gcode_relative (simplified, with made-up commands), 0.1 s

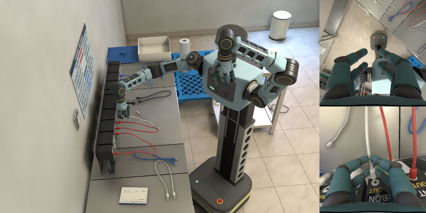R 514 -425 1028, -4 5 -100, 74 67 0, 2, tips 18 -16 130, 19 2 130, -19 12 130, -19 -13 130. L 317 155 1500, 0 0 -100, 0 -100 0, 22, tips 19 19 131, 19 -19 131, -19 -19 131, -19 19 132. Base. Camera 1188 807 2325, -46 -59 -67, -76 65 -6

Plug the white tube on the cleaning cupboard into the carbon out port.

T1 G91 G1 X2.7 Y-1.6 Z0.3 A0.0 B0.0 C0.0 S0.0
T2 G91 G1 X0.0 Y0.0 Z0.0 A0.0 B0.0 C0.0 S22.0
